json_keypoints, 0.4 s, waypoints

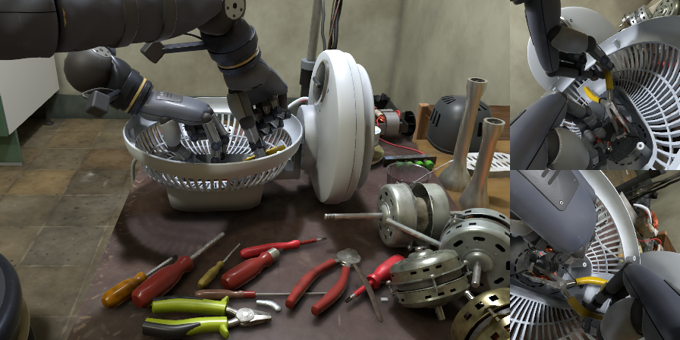R 697 4 96, 27 -35 -90, 24 93 -29, 1, tips 15 33 124, 17 53 126, 6 46 62, -10 43 56, -22 42 51. L 610 58 49, 32 3 -95, -94 -6 -32, 5, tips 15 -38 122, 24 -57 124, 6 -59 124, -10 -41 61, -21 -41 55. Camera 666 -646 396, 3 89 -45, 100 -2 2
{"right": {"points": [664.8, 45.2, 203.9, 694.6, -6.2, 99.0, 699.6, 13.6, 92.9], "thumb": [15.1, 33.1, 124.4], "index": [16.6, 53.4, 125.9], "middle": [6.4, 45.6, 62.4], "ring": [-10.3, 42.7, 55.6], "little": [-21.9, 41.9, 50.6]}, "left": {"points": [571.6, 54.3, 162.5, 598.6, 57.1, 45.0, 622.1, 58.7, 53.0], "thumb": [14.7, -38.1, 121.7], "index": [23.5, -56.8, 124.0], "middle": [5.8, -59.4, 123.7], "ring": [-10.0, -40.9, 61.2], "little": [-21.1, -40.6, 55.0]}}

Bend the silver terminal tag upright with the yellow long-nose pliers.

{"right": {"points": [666.3, 49.9, 201.5, 696.9, -1.8, 97.2, 701.1, 16.8, 91.1], "thumb": [18.7, 51.7, 118.2], "index": [20.4, 34.2, 117.9], "middle": [6.5, 45.6, 62.3], "ring": [-10.4, 43.0, 55.3], "little": [-21.3, 41.0, 51.2]}, "left": {"points": [572.6, 55.4, 152.8, 598.9, 58.5, 35.2, 620.7, 59.9, 42.4], "thumb": [15.4, -38.3, 122.4], "index": [23.6, -57.5, 124.1], "middle": [5.7, -56.3, 123.5], "ring": [-10.1, -40.7, 61.0], "little": [-21.0, -40.1, 55.3]}}
